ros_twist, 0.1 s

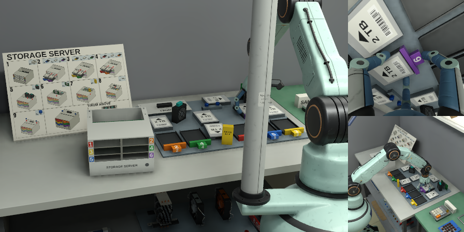R 565 48 32, 0 1 -100, -68 73 1, 76, tips 0 -47 146, 39 22 146, -40 24 146. Base. Camera -1011 479 763, 90 -8 -43, -7 -100 2

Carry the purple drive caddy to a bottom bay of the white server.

twist: {linear: {x: -0.052, y: 0.037, z: 0.080}, angular: {x: -0.01, y: 0.01, z: 0.08}}
gripper: {position: 0.061}
thumb: {thumb_x: 0.000, thumb_y: 0.014, thumb_z: 0.001}
index: {index_x: -0.015, index_y: -0.005, index_z: -0.001}
middle: {middle_x: 0.012, middle_y: -0.009, middle_z: 0.000}
cmd_vel: {linear: {x: 0.000, y: 0.000}, angular: {z: 0.00}}
